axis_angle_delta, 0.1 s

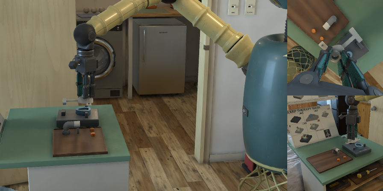R 811 -131 146, 0 -2 -100, 53 -85 2, 29. Camera 793 1699 683, -11 -95 -29, -99 11 1

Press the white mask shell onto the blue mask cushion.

position: 0.7 -4.3 0.0; rotation: 0.44 -0.13 -0.89 1.1; gripper: 0.0
